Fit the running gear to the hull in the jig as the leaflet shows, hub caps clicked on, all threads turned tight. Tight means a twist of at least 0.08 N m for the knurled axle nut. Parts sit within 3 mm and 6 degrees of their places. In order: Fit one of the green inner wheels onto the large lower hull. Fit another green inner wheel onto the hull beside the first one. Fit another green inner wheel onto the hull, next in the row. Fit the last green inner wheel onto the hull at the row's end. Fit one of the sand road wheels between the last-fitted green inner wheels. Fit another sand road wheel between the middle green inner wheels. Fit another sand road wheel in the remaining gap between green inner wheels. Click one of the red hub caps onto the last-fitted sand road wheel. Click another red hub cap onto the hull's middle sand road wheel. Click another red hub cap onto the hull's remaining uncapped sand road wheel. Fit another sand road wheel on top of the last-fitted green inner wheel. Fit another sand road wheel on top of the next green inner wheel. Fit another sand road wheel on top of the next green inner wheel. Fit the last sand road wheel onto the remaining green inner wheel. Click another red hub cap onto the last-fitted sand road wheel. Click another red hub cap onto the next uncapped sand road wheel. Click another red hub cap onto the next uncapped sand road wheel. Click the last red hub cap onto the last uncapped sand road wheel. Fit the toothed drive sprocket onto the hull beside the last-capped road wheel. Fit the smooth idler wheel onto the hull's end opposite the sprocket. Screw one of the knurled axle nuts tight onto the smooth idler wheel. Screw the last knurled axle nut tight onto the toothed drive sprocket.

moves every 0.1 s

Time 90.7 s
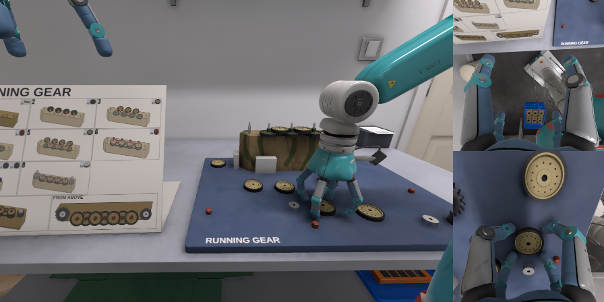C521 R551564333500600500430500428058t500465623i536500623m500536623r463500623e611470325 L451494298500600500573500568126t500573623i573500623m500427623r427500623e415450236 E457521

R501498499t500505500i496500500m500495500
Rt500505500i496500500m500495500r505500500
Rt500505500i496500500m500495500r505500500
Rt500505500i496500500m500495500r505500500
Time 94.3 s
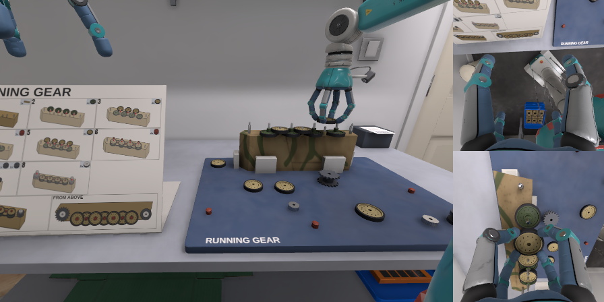C521 R570527379500600499431499428043t500473623i528500623m500529623r471500623e609456322 L451494297500600500573500568126t500573623i573500623m500427623r427500623e415450236 E457521

R501503500
R501502500
hold
R500499499
Ri487501496m501483494r515501495
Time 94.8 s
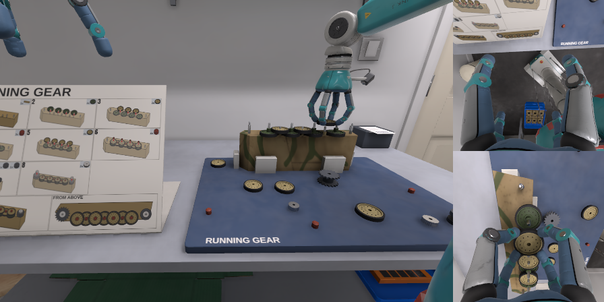C521 R570529379500600499431499428043t500473623i528500623m500529623r471500623e609456322 L451494298500600500573500568126t500573623i573500623m500427623r427500623e415450236 E457521

Ri487501496m501483494r515501495
Rt500511497i487501496m501483494r515501495
R500500499i487501496m501483494r515501495
R500502499i487501496m501483494r515501495
R500504499t500511496i487501496m502483494r515501495
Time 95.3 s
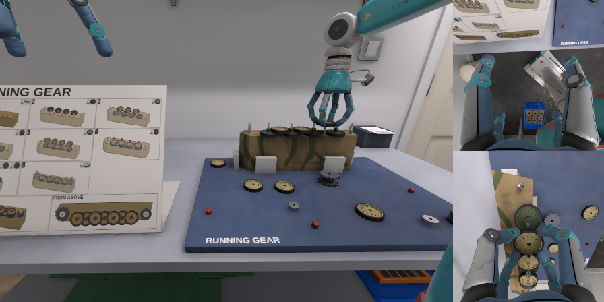C521 R570529379500600499431499428043t500473623i528500623m500529623r471500623e609456322 L451494298500600500573500568126t500573623i573500623m500427623r427500623e415450236 E457521

R501504500i487501496m502483494r515501495
R501503500i487501496m502483494r515501495
R500503499i487501496m502483494r515501495
R500503499i487501496m502483494r515501495
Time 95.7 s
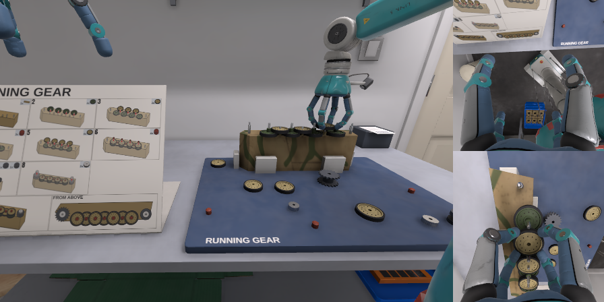C521 R570532379500600499430499428043t500472623i528500623m500529623r471500623e609457323 L451494298500600500573500568126t500573623i573500623m500427623r427500623e415450236 E457521

R501503499i487501496m502483494r515501495
R501503499i487501496m502483494r515501495
R500503499i487501496m502483494r515501495
R500504499i487501496m502483494r515501495
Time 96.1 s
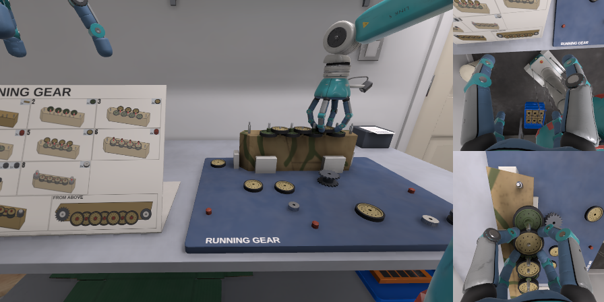C521 R570533379500600499430500428043t500472623i528500623m500529623r471500623e609458323 L451494298500600500573500568126t500573623i573500623m500427623r427500623e415450236 E457521

R501503499i487501496m502483494r515501495
R500501499i487502496m502483494r515501495
Ri487502496m502483494r515501495
Ri487502496m502483494r515501495
Ri487502496m502483494r515502495
Rt500508497i490501497m502487495r511501496
Rt500503499i497500499m501495499r504500499
R501499499t500499500i501500500m500501500r499500500
Rt500498500i502500500m500502500r498500500
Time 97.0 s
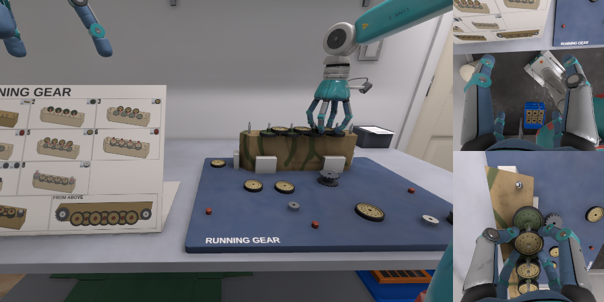C521 R570534379500600499430499428047t500470623i530500623m500531623r469500623e609459323 L451494298500600500573500568126t500573623i573500623m500427623r427500623e415450236 E457521

Rt500497500i503500500m500503500r497500500
R500496500t500496500i504500500m500504500r496500500
R500491500t500494500i505500500m500506500r494500500
R500486500i504500500m500503500r497500500
R500484499i503500500
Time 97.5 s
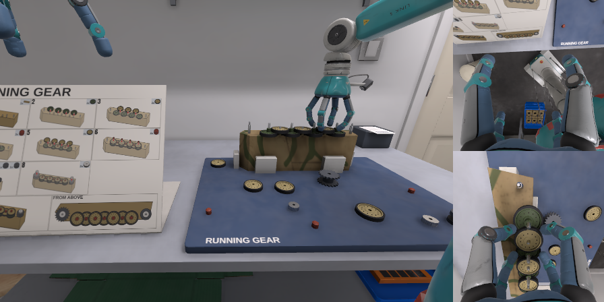C521 R570532379500600499430499428057t500465624i534500623m500535623r465500623e609457322 L451494298500600500573500568126t500573623i573500623m500427623r427500623e415450236 E457521

R501488499
hold
hold
R500499500
R501498499t500505500i496500500m500496500r504500500
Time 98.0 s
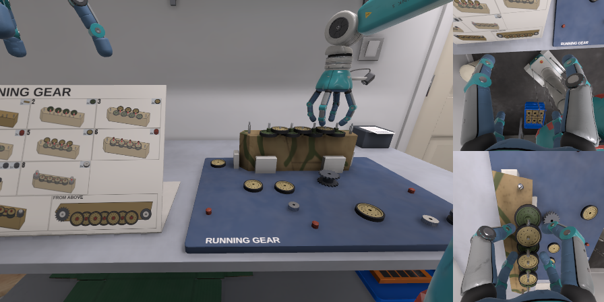C521 R570528379500600499431499428059t500464623i536500623m500536623r464500623e609456322 L451494298500600500573500568126t500573623i573500623m500427623r427500623e415450236 E457521

R506493496t500513500i488500500m500488500r512500500
R513488491t500513500i488500500r512500500
R523488483t500512500i488500500m500488500r512500500
R531494477i495500500m500495500r505500500
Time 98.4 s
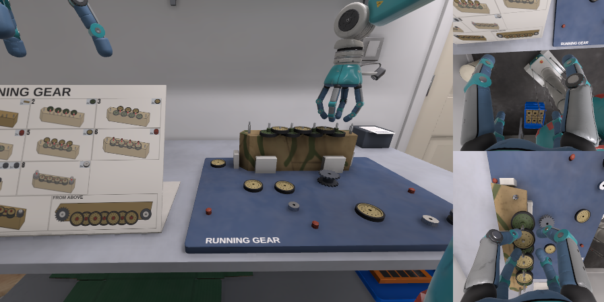C520 R577523376500600499429499429034t500477624i525500623m500525623r476500623e610445317 L451492300500600500574500567126t500573623i573500623m500427623r427500623e414448239 E457521

R534505476i495500500m500495500r505500500
R535517476t500503499i496500499m500496499r504500499
R533525478t500500499i497500500m500497500r503500500
R531529479
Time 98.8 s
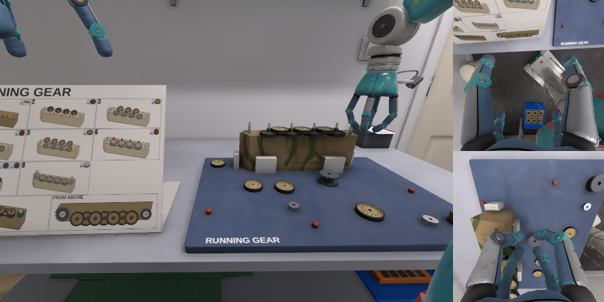C521 R590532365500600499431499428024t500482623i520500623m500520623r481500623e608437309 L451494298500600500573500568126t500573623i573500623m500427623r427500623e415450236 E457521

R529531479501500499500t500499500
R529531479
R530531479
R529531479
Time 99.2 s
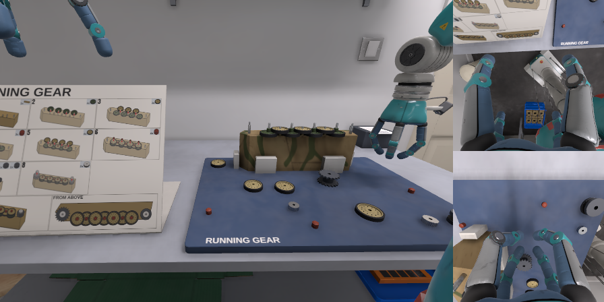C521 R602546356500600500430500428025t500481623i519500623m500519623r481500623e609438309 L451494298500600500573500568126t500573623i573500623m500427623r427500623e415450236 E457521

R526527482
R522523484
R516517489
R510513493
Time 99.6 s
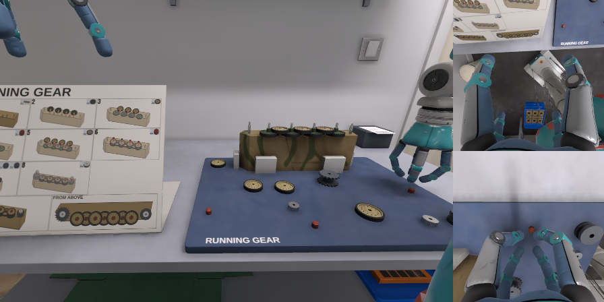C521 R612557350500600499430500428025t500481623i519500623m500519623r481500623e611442311 L451494297500600500573500568126t500573623i573500623m500427623r427500623e415450236 E457521

R505508497
R501504499
R500502499
hold
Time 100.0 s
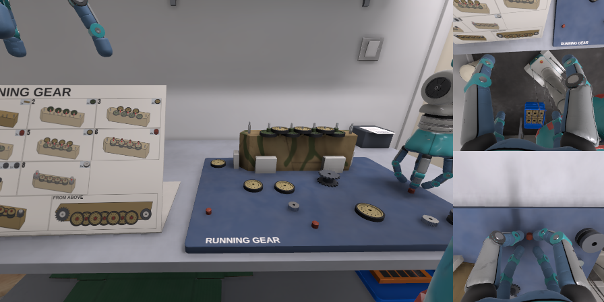C521 R613560349500600499430500428025t500481623i519500623m500519623r481500623e612444312 L451494298500600500573500568126t500573623i573500623m500427623r427500623e415450236 E457521

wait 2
R500499500
R500501500
R500503499
R501504499
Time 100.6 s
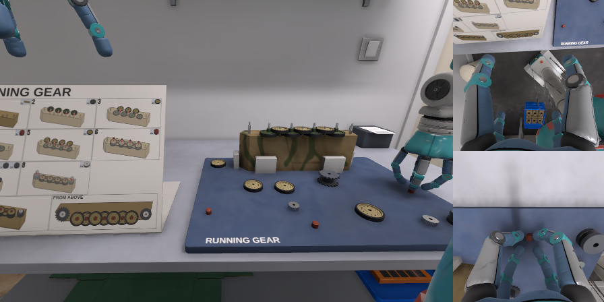C521 R613561349500600499430500428025t500481623i519500623m500519623r481500623e612445313 L451494298500600500573500568126t500573623i573500623m500427623r427500623e415450236 E457521

R501504499
R500503499
R500503499500500499500
R500504499
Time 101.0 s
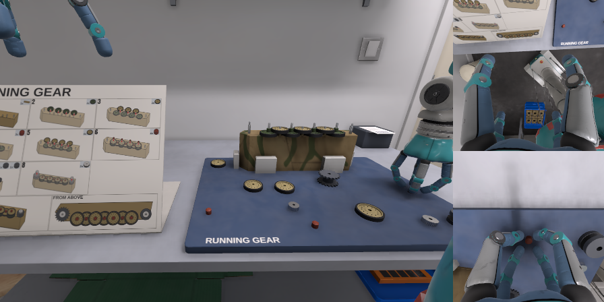C521 R613563349501600500430500428025t500481623i519500623m500519623r481500623e612446314 L451494297500600500573500568126t500573623i573500623m500427623r427500623e415450236 E457521

R500504499
R501503499
R501502499
hold
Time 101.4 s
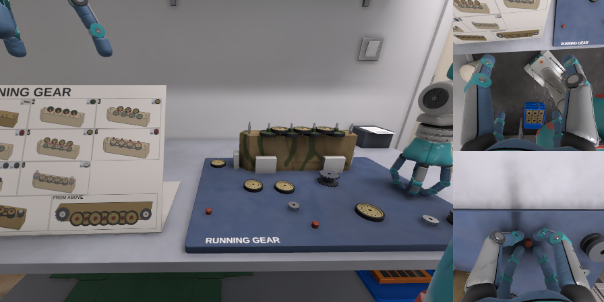C521 R613565348501600500430500428025t500481623i519500623m500519623r481500623e612447314 L451494297500600500573500568126t500573623i573500623m500427623r427500623e415450236 E457521

R500499500
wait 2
Rr499500500
hold
R501499499
Rt500504500i495500500m500495500r505500500
Rr505500500
Rt500505500i494500500m500495500r505500500
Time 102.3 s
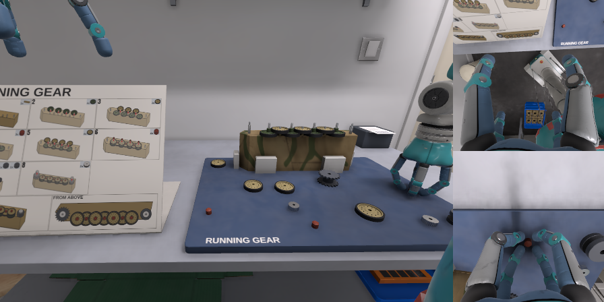C521 R613565348501600500430500428019t500484623i516500623m500516623r483500623e612447314 L451494298500600500573500568126t500573623i573500623m500427623r427500623e415450236 E457521

Rt500505500i494500500m500495500r506500500
Rt500504500i494500500m500495500r506500500
R500499500t500505500i494500500m500495500r506500500
Rt500505500i494500499m500494499r507500499
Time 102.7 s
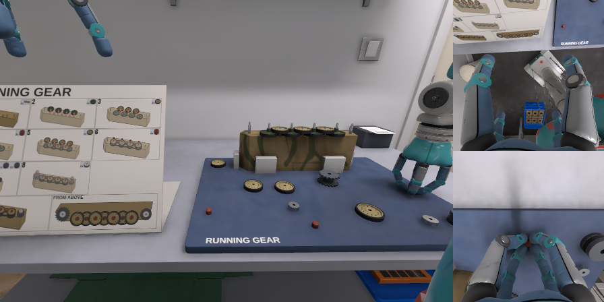C521 R613564349501600500430500428010t500489623i511500624m500512624r487500624e612447314 L451494298500600500573500568126t500573623i573500623m500427623r427500623e415450236 E457521

Rt500501499i496500498m500496498r505500498
R501500499t500505497i490500494m500490495r511500494
Rt500509494i485500490m500485491r516500490
Rt500510494i484500490m500485491r517500490
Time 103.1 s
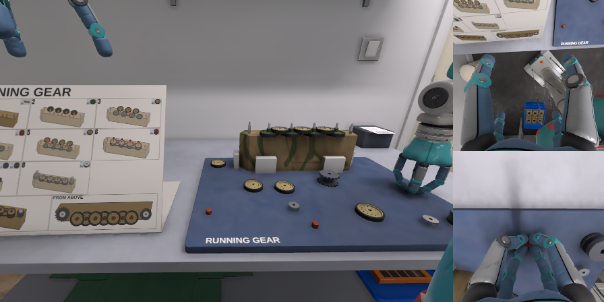C521 R613565349501600500430500428008t500489623i509500624m500510623r489500624e612447314 L451494298500600500573500568126t500573623i573500623m500427623r427500623e415450236 E457521

hold
hold
hold
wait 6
R500493500
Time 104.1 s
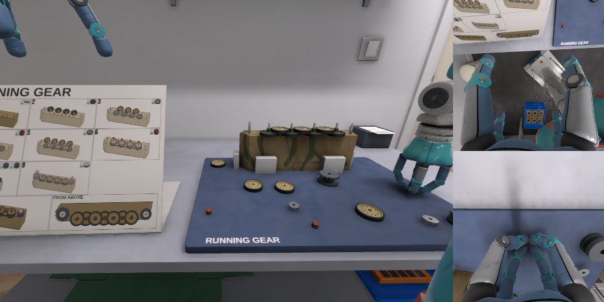C521 R613564348501600499430500428007t500490623i509500623m500510623r489500624e612447314 L451494298500600500573500568126t500573623i573500623m500427623r427500623e415450236 E457521

R499486501
R492478506
R483472511500500501500
R475467517i486500492
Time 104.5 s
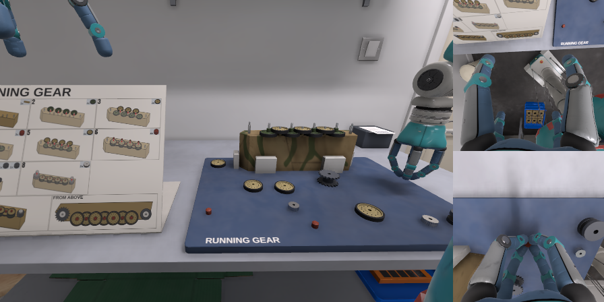C521 R608554352500600500430500428007t500490623i509500623m500510623r489500624e610442312 L451494298500600500573500568126t500573623i573500623m500427623r427500623e415450236 E457521

R469464522
R466463524
R466463525
R466463525499500501500
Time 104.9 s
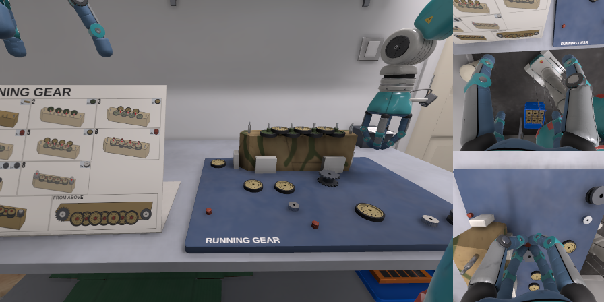C521 R595540361501600500430500428007t500490623i509500623m500510623r489500624e608437310 L451494298500600500573500568126t500573623i573500623m500427623r427500623e415450236 E457521

R466464524
R464467525
R463472526
R466484524
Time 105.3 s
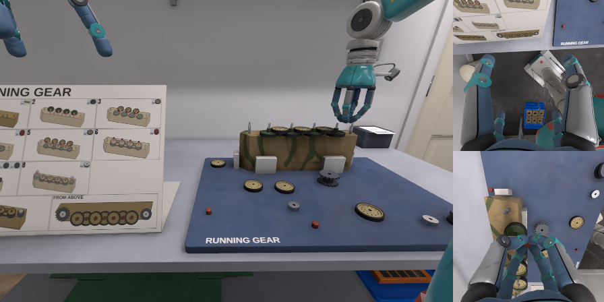C521 R577525374500600499430500428007t500490623i509500623m500510623r489500624e608442314 L451494298500600500573500568126t500573623i573500623m500427623r427500623e415450236 E457521

R471495520500500501500
R481503514
R490507508
R495507502
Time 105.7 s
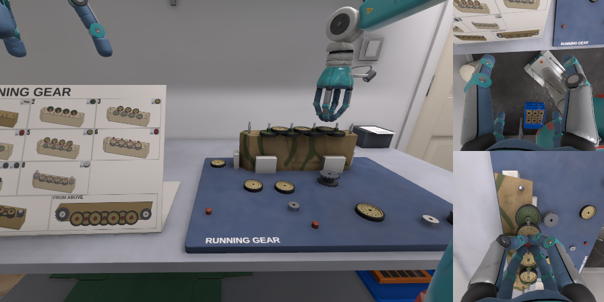C520 R571525380500600499429499429007t500490623i509500623m500510623r489500624e610453322 L451492300500600500574500567126t500573623i573500623m500427623r427500623e414448239 E457521

R499505500
R500503499500500500500
R501502499
hold
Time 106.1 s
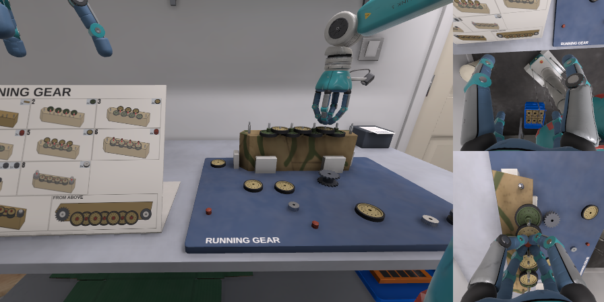C521 R570529379500600499430499428007t500490623i509500623m500510623r489500624e609457322 L451494298500600500573500568126t500573623i573500623m500427623r427500623e415450236 E457521

hold
hold
R500500499t500513492i481499488m499480487r522499485
R500501499i479499487m499479486r524499484
R500502500t500514491i479499486r524499484
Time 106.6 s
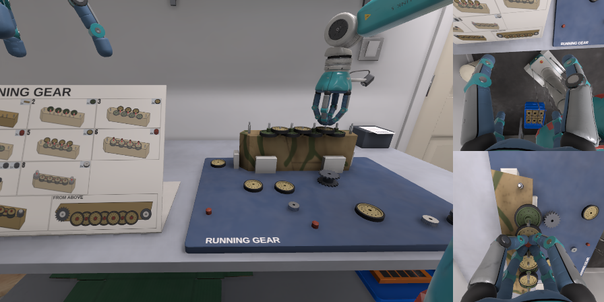C521 R570529379500600499430499428006t500490622i509500623m500510623r489500623e609457322 L451494298500600500573500568126t500573623i573500623m500427623r427500623e415450236 E457521

R500503500i479499486r523499484
R500504499
R500504499
R500504500
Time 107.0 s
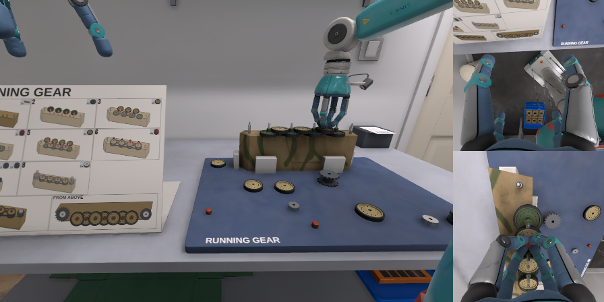C521 R569532379500600499430499428006t500490622i509500623m500510623r490500623e609458323 L451494297500600500573500568126t500573623i573500623m500427623r427500623e415450236 E457521

R500503500
R500505500
R501507500
R501508500i478499486m500479486r522499486
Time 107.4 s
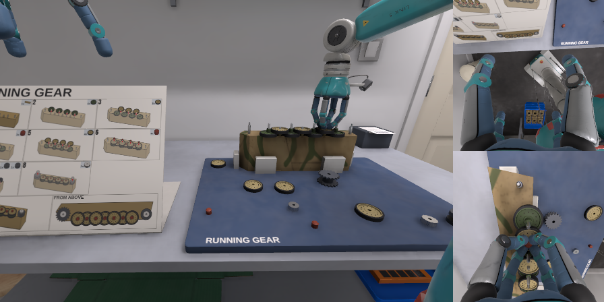C521 R569532380500600500430500428006t500490622i509500623m500510623r490500623e610459323 L451494297500600500573500568126t500573623i573500623m500427623r427500623e415450236 E457521

R501510500
R501511500
R501500501500500500500
R501500501499500500500
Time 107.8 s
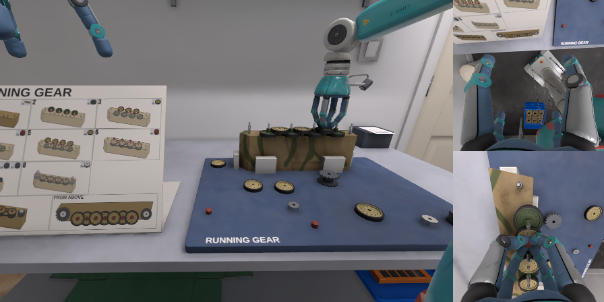C521 R569532380500600500430500428006t500490622i509500623m500510623r490500623e610458323 L451494298500600500573500568126t500573623i573500623m500427623r427500623e415450236 E457521

Ri477500485
hold
hold
R500501500
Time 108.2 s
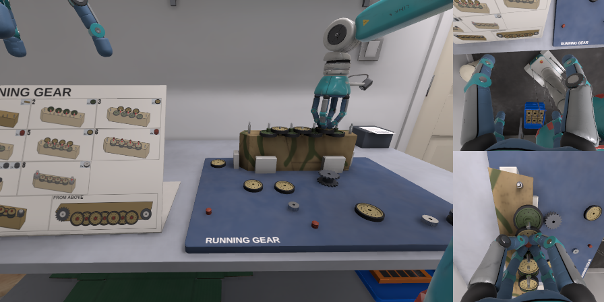C521 R569532380500600499430499428006t500490622i509500623m500510623r490500623e609459323 L451494298500600500573500568126t500573623i573500623m500427623r427500623e415450236 E457521

Rt500511493i480500487m500481488r520500487
R500500499t500505498i491500496m500492496r509500496
Rt500499500i501500500m500501500r499500500
Rt500498500i502500500m500502500r498500500
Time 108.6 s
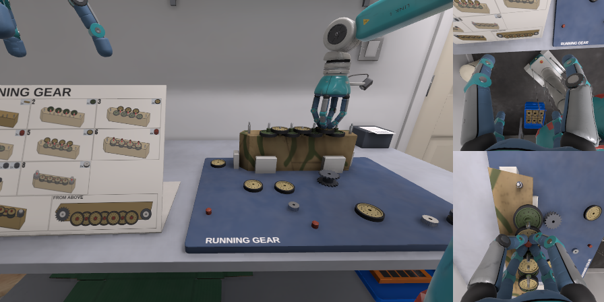C521 R569532380500600499430499428009t500489623i511500624m500511623r488500624e609458323 L451494298500600500573500568126t500573623i573500623m500427623r427500623e415450236 E457521

R501500499t500497500i503500500m500503500r497500500
R501497499
R501493500i502500500r498500500
R500491500i503500500m500502500
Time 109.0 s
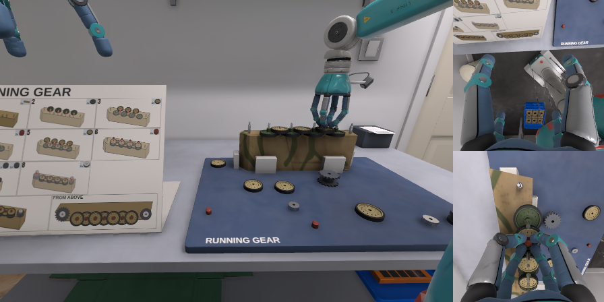C521 R569530379500600499430499428014t500486623i513500623m500513623r486500623e609458322 L451494297500600500573500568126t500573623i573500623m500427623r427500623e415450236 E457521

R500492500r499500500
R500495499t500499500
hold
hold
Rt500501501i497500500m500498501r503500500
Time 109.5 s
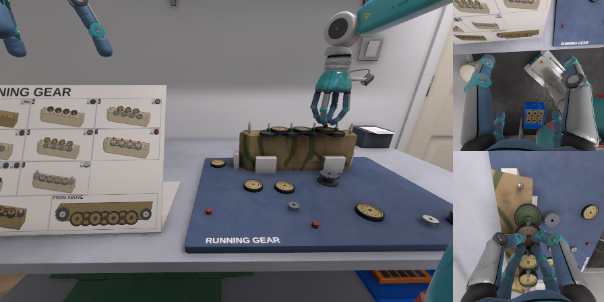C521 R569529379500600499430499428016t500485623i515500623m500515623r485500623e609457322 L451494298500600500573500568126t500573623i573500623m500427623r427500623e415450236 E457521

R501498500t500504501i494500500m500495501r505500500
R501497500m500495500r506500500
Rt500506499i494500499m500493499r506500499
R500499499t500506499i494500499m500493499r506500499
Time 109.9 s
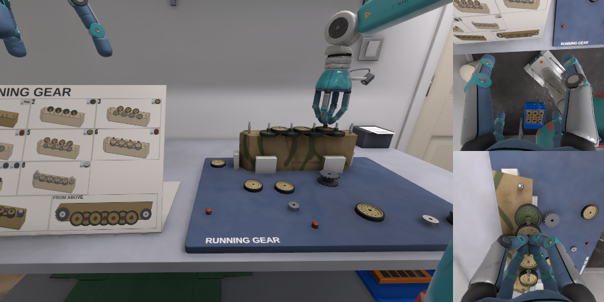C521 R569528380500600499430499428005t500491623i509500623m500509624r491500623e609457322 L451494298500600500573500568126t500573623i573500623m500427623r427500623e415450236 E457521

R500500499t500505500i494500500r506500500
Rt500505500m500494499
R500502499t500502499i496500498m500495498r504500498
R500503499t500506496i491500495m500490495r509500495
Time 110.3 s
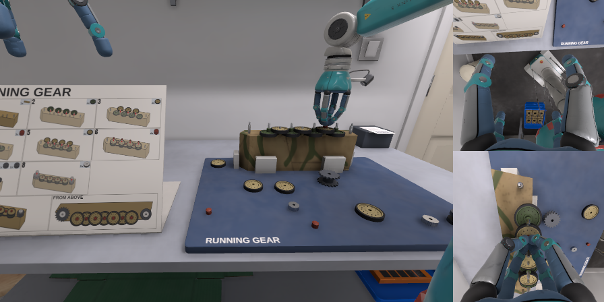C521 R569529379500600499430499428002t500492624i507500624m500508625r493500624e609457322 L451494297500600500573500568126t500573623i573500623m500427623r427500623e415450236 E457521

R501504499t500508496i489500494m500489494r510500494
R501505500t500509496i488500494m500487494r512500494
R501506500
R501508499
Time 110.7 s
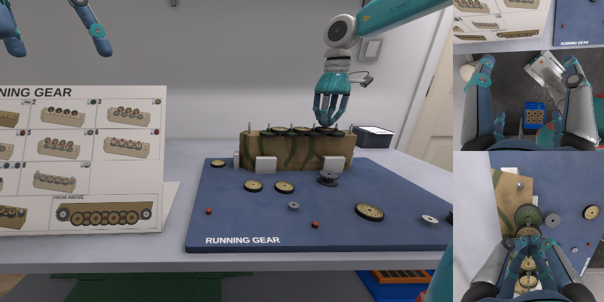C521 R569530380500600499430499428000t500493624i507500624m500507625r493500624e609458323 L451494298500600500573500568126t500573623i573500623m500427623r427500623e415450236 E457521

R501500500
R501499500m500488493
hold
hold
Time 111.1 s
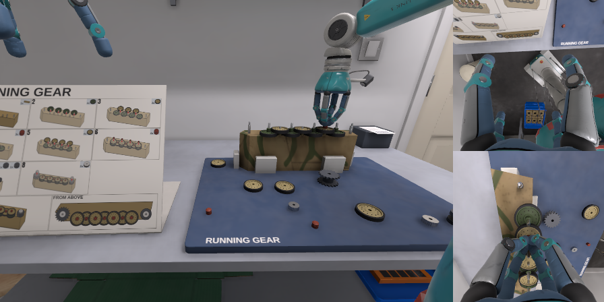C521 R569529380500600499430499428000t500493624i507500624m500507625r493500624e609457322 L451494298500600500573500568126t500573623i573500623m500427623r427500623e415450236 E457521

hold
hold
R501500499t500507496i490500494m500490494r510500494
R501498499t500504498i495500497m500495497r505500497
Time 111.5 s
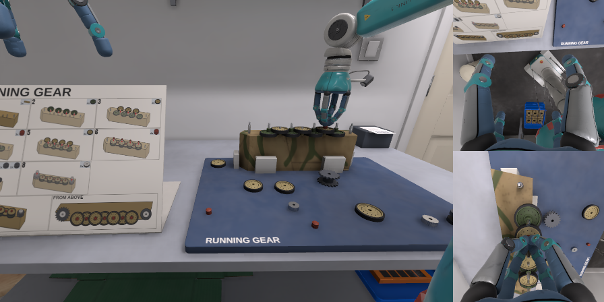C521 R569529379500600499430499428000t500493624i507500624m500507624r493500624e609457322 L451494298500600500573500568126t500573623i573500623m500427623r427500623e415450236 E457521

R500494499t500499499i501500499m500501499r499500499
R498489498500499500500t500491499i509500499m500509499r491500499
R488487492500496500500t500488499i512500499m500512499r488500499
R477489485500494500500
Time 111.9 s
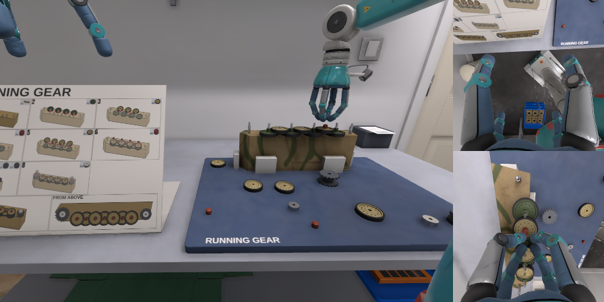C521 R566526377500600499433499426018t500484623i515500623m500515623r485500623e609456322 L451494297500600500573500568126t500573623i573500623m500427623r427500623e415450236 E457521

R466497479500493501500t500495500i506500500m500506500r494500500
R460507474500493501500
R458513473500493500500
R458517473500492500500
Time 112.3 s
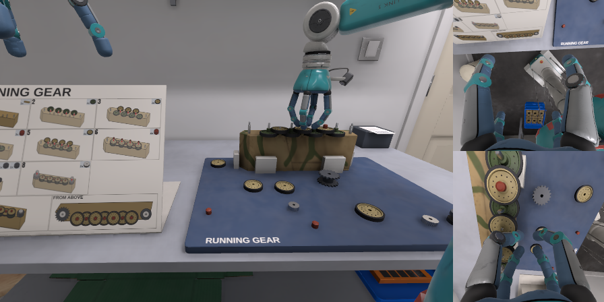C521 R548529366500600499442499419025t500481623i519500623m500519623r481500623e608463325 L451494298500600500573500568126t500573623i573500623m500427623r427500623e415450236 E457521

R458519473500492500500
R459519473500493500500
R459519474500493500500
R460519474500493500500
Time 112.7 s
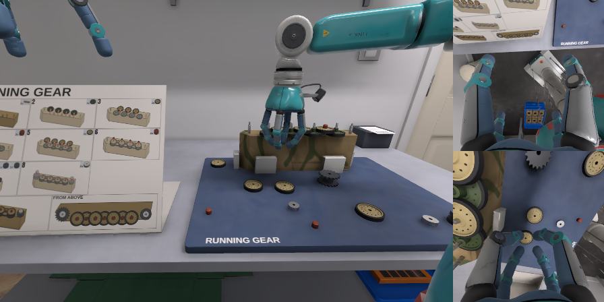C521 R530538355500600500451500413025t500481623i519500623m500519623r481500623e601480333 L451494298500600500573500568126t500573623i573500623m500427623r427500623e415450236 E457521

R459520473500493500500
R459519473500493501500
R459519473500493501500
R460519473500492500500
